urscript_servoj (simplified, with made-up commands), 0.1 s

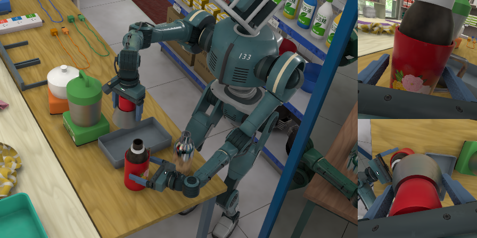R joints 105 11 -83 47 94 -107 -145, 586 -104 329, 1 0 -100, 6 -100 0, 88. L joints 35 -11 8 57 71 -79 92, 585 -33 94, 20 -98 -9, -98 -20 0, 100. Torso joints 367. Base. Camera 1464 684 1384, -62 -41 -67, -62 78 10
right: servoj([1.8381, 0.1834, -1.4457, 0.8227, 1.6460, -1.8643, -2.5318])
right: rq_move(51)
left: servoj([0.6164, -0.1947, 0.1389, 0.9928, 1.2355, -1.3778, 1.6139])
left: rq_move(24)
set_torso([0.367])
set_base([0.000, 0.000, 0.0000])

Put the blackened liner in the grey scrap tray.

right: servoj([1.8486, 0.2948, -1.4266, 0.8719, 1.6362, -1.9038, -2.4778])
right: rq_move(83)
left: servoj([0.6016, -0.1778, 0.1415, 1.0966, 1.2355, -1.4216, 1.6954])
set_base([0.000, 0.000, 0.0001])
